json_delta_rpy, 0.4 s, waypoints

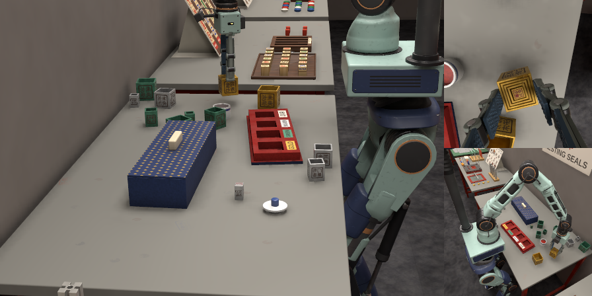R 427 -236 100, 1 0 -100, 33 -95 0, 49. Base. Camera 212 1762 614, 11 -93 -35, -99 -11 -3

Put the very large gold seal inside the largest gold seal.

{"arm": {"position": {"x": -72.6, "y": 16.6, "z": 48.7}, "rotation": {"roll": 0.1, "pitch": 0.1, "yaw": -15.8}, "grip": 0.29}, "base": {"forward": -0.1, "left": 0.1, "turn_left": 0.0}}
